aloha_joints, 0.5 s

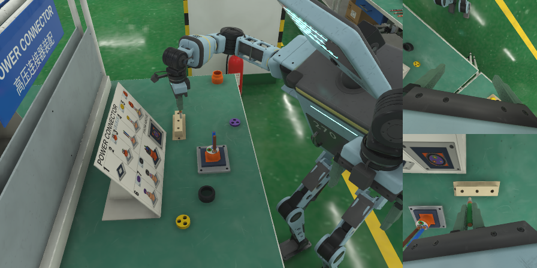R joints 96 88 -58 107 -88 98 35, 409 -516 133, 0 1 -100, -29 -96 -1, 11. L joints 153 48 -83 100 -60 115 -120, 431 256 374, 0 0 -100, 0 100 0, 110. Torso joints 368. Base. Camera 882 422 898, -39 -64 -66, -84 54 -3
[2.675, 0.837, -1.455, 1.745, -1.048, 2.015, -2.088, 1.00, 1.672, 1.540, -1.014, 1.859, -1.539, 1.702, 0.614, 0.10, 0.368, 0.000, 0.000, 0.000]

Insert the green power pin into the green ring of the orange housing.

[2.673, 0.837, -1.456, 1.746, -1.049, 2.013, -2.088, 1.00, 1.809, 1.380, -1.081, 2.074, -1.508, 1.781, 1.119, 0.00, 0.369, 0.000, 0.000, 0.000]
